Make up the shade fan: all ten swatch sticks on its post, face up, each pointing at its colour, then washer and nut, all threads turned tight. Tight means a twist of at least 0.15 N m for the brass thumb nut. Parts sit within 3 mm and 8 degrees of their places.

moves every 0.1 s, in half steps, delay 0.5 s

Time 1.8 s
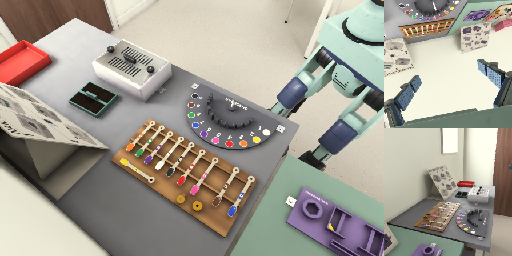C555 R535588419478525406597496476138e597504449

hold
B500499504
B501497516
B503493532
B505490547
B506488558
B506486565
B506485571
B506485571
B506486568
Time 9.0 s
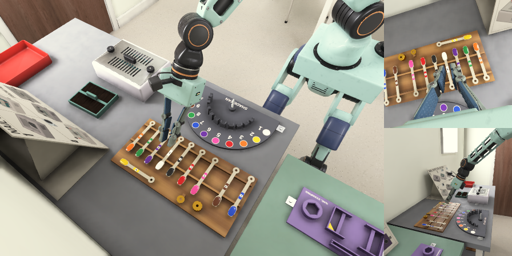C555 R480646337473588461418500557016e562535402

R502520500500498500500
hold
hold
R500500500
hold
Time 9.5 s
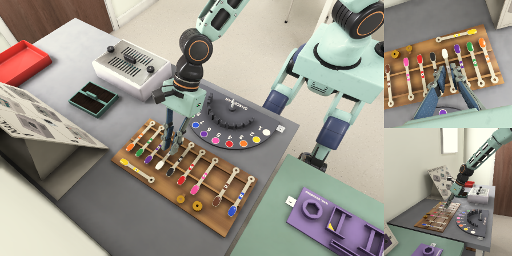C555 R480654336474588461417500556016e558539401

R500502500500500500484
hold
hold
hold
hold
hold
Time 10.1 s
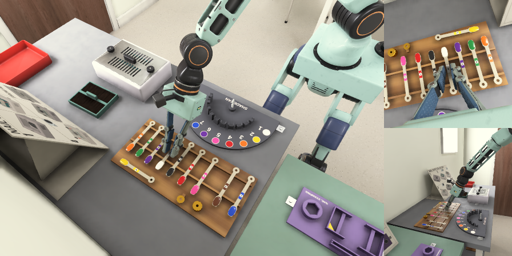C555 R481657336474588460416500555016e557540401

hold
hold
R500486500
R504468502500498500500
R519446512500486500500
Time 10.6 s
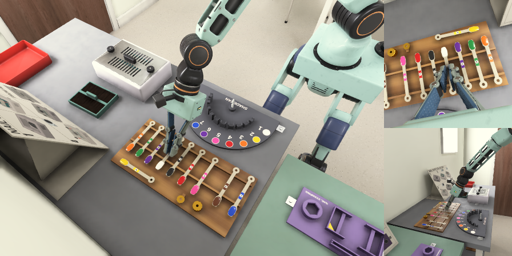C555 R481657336474588460416500555008e556540401

R539436525500472498500
R560440537500458498500
R573452543500446498500
R581464548498438498500
R585474550498436498500
R585482550500436498500
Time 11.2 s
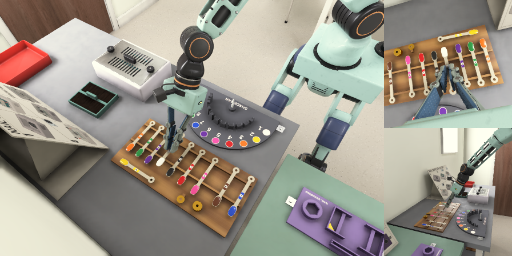C555 R482651337475588459414500552008e560537403

R585488548500436498500
R587492549500436498500
R587496549500436498500
R587504547500436498500
R581512546502440498500
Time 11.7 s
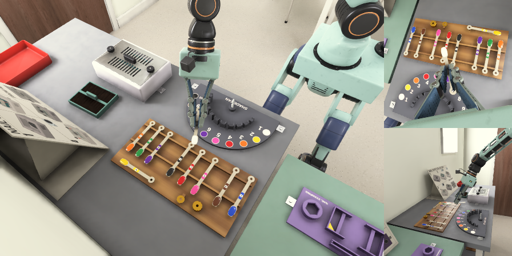C555 R499639348494588453401499511008e569530419

R566520536500450498500
R551530526500462498500
R530532516500478498500
R511524505
R502514502
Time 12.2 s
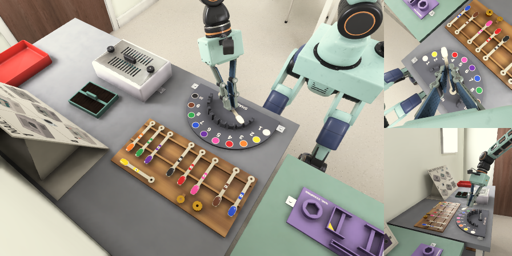C555 R522636361520588457411498455008e574527425

R500504500
hold
hold
R500506498500498500500
R500512498
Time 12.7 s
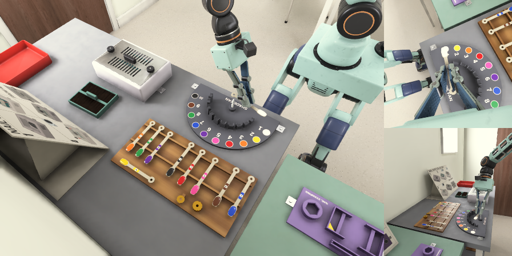C555 R536643368534588466431499427008e572528427

R498516498
R500516498
R500516500
R500512500
R500506500
